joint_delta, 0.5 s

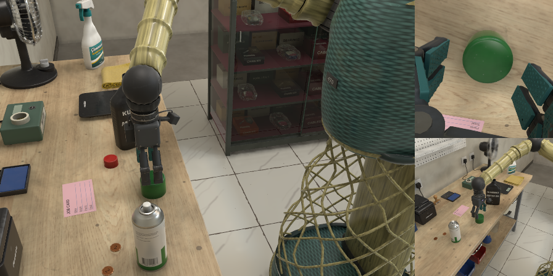R joints 111 11 62 90 112 67 -110, 745 126 73, 0 0 -100, 0 100 0, 85. Torso joints 662. Camera 808 961 716, -20 -81 -56, -97 24 1

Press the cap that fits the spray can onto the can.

R491497493502489488507500
